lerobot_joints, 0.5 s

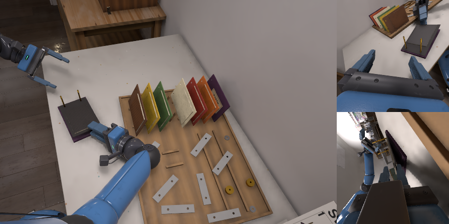R joints 0 7 61 79 -81 -15, 460 -2 42, 8 97 -24, -12 -23 -97, 24. L joints 27 25 48 66 -93 38, 568 232 82, 26 -89 -37, -87 -5 -50, 94. Torso joints 761. Base. Camera 166 -346 758, 55 19 -81, 46 -88 11
{"right_j1.pos": 0.3, "right_j2.pos": 7.1, "right_j3.pos": 60.9, "right_j4.pos": 78.7, "right_j5.pos": -80.9, "right_j6.pos": -14.8, "right_grip.pos": 25, "left_j1.pos": 26.6, "left_j2.pos": 24.9, "left_j3.pos": 48.4, "left_j4.pos": 66.3, "left_j5.pos": -92.9, "left_j6.pos": 38.5, "left_grip.pos": 100, "t1.pos": 761.1, "forward.pos": 0.0, "left.pos": 0.0, "turn_left.pos": 0.0}

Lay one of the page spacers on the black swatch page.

{"right_j1.pos": 7.4, "right_j2.pos": -1.0, "right_j3.pos": 83.5, "right_j4.pos": 60.0, "right_j5.pos": -86.9, "right_j6.pos": 0.1, "right_grip.pos": 25, "left_j1.pos": 26.5, "left_j2.pos": 24.9, "left_j3.pos": 48.4, "left_j4.pos": 66.3, "left_j5.pos": -92.9, "left_j6.pos": 38.6, "left_grip.pos": 100, "t1.pos": 761.1, "forward.pos": -0.2, "left.pos": -0.1, "turn_left.pos": 0.0}
